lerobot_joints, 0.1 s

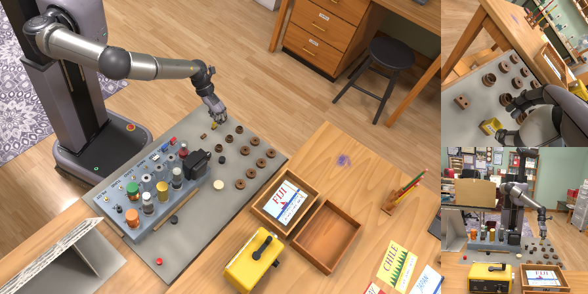R joints 103 10 56 83 -113 -61 100, 583 26 77, 0 0 -100, 97 -25 0, 26, tips 12 20 104, 20 59 105, 6 59 106, -8 34 56. Torso joints 686. Base. Camera 864 -747 1089, -17 54 -82, 89 44 11
{"j1.pos": 103.2, "j2.pos": 9.8, "j3.pos": 55.9, "j4.pos": 82.7, "j5.pos": -113.2, "j6.pos": -60.8, "j7.pos": 99.6, "grip.pos": 32, "thumb_x.pos": 12.2, "thumb_y.pos": 20.5, "thumb_z.pos": 104.5, "index_x.pos": 19.9, "index_y.pos": 58.7, "index_z.pos": 105.3, "middle_x.pos": 5.8, "middle_y.pos": 58.8, "middle_z.pos": 105.6, "ring_x.pos": -8.4, "ring_y.pos": 34.1, "ring_z.pos": 55.6, "t1.pos": 685.5, "forward.pos": 0.0, "left.pos": 0.0, "turn_left.pos": 0.0}

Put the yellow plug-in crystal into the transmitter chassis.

{"j1.pos": 102.9, "j2.pos": 9.7, "j3.pos": 55.6, "j4.pos": 82.7, "j5.pos": -113.8, "j6.pos": -60.5, "j7.pos": 100.3, "grip.pos": 32, "thumb_x.pos": 12.4, "thumb_y.pos": 20.3, "thumb_z.pos": 104.5, "index_x.pos": 19.7, "index_y.pos": 58.0, "index_z.pos": 105.3, "middle_x.pos": 6.1, "middle_y.pos": 59.5, "middle_z.pos": 105.6, "ring_x.pos": -8.3, "ring_y.pos": 34.1, "ring_z.pos": 55.7, "t1.pos": 685.5, "forward.pos": 0.1, "left.pos": 0.1, "turn_left.pos": 0.0}
